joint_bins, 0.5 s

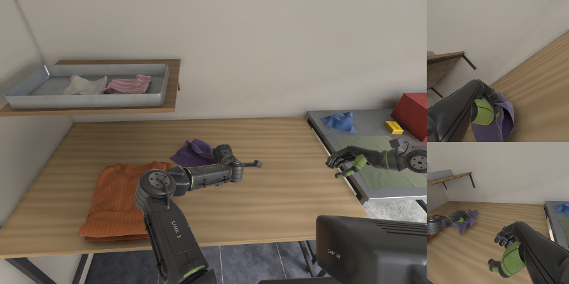R joints 114 76 -101 113 114 -45 42, 460 -214 218, -7 70 -71, 100 9 -1, 38, tips 15 20 124, 21 73 126, 4 74 126, -13 74 122, -27 76 109. L joints 99 29 -115 92 26 -63 101, 661 138 77, 46 7 -88, -87 -13 -47, 0, tips 15 -49 120, 20 -57 125, 4 -55 124, -13 -52 122, -28 -54 110. Torso joints 305. Base. Camera -48 229 777, 76 -5 -65, -5 -100 1

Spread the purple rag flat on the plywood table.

128 129 128 128 129 128 126 101 128 128 128 128 128 128 128 128 128 128 128 128 128 128 128 128 127 128 128 128 127 128 0 128 128 128 128 128 128 128 128 128 128 128 128 128 128 128 128 128 128 128
